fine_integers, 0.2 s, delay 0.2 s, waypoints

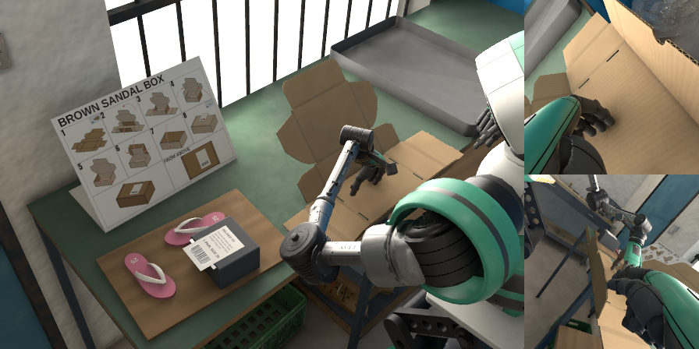R 268 -414 898, 12 45 -88, 23 85 47, 0, tips 38 86 99, 29 116 118, 6 40 72, -10 37 72, -24 37 71. L 414 -100 844, 10 14 -98, -3 99 14, 70, tips 15 -4 124, 21 -89 125, 4 -89 125, -12 -90 122, -27 -91 108. Base. Camera -189 792 1867, 54 -48 -69, -66 -75 1
26760,-41440,89826,3855,29694,7367,0,3791,8616,9948,2937,11629,11818,569,3965,7223,-1036,3688,7228,-2359,3683,7137,41412,-10031,84361,-322,30289,2107,6987,1452,-438,12442,2100,-8939,12505,400,-8911,12515,-1243,-9005,12159,-2736,-9126,10847,0,0,0

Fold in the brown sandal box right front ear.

28531,-41761,85364,2359,30486,5986,0,3279,7764,9411,2837,11029,12118,569,4042,6349,-991,3735,5860,-2204,3680,5557,41108,-9821,83281,-154,30233,2547,7058,1437,-408,12397,2400,-9039,12605,403,-8989,12530,-1246,-8940,12159,-2748,-9087,10853,-16,55,11
